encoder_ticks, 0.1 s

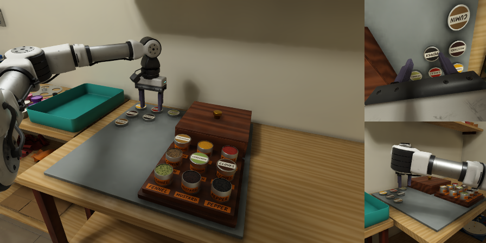R joints -42 97 86 86 83 94 135, 808 -13 942, -1 0 -100, -1 100 0, 65. Torso joints 608. Base. Camera 104 -367 1302, 84 26 -48, 32 -94 5
1570,3154,3032,3024,2988,3120,3585,65,608,0,0,2048

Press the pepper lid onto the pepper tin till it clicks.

1565,3132,3053,3002,3013,3098,3616,65,608,0,0,2048
